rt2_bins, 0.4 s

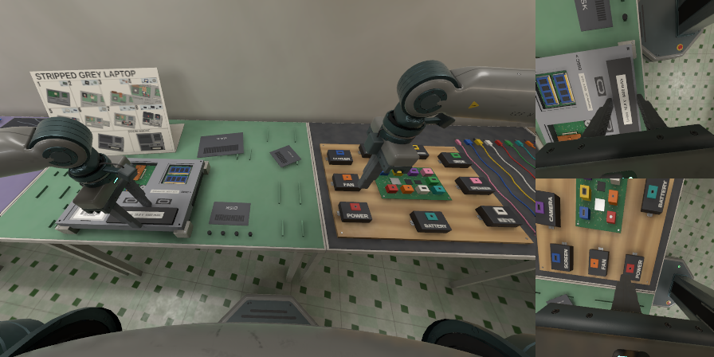R 453 -249 136, 0 0 -100, -100 1 0, 0. L 381 366 68, 0 -1 -100, -100 0 0, 56. Base. Camera 130 3 555, 62 2 -78, 3 -100 0

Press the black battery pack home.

0 128 128 128 128 128 128 255 128 128 136 128 128 128 143 128 128 128
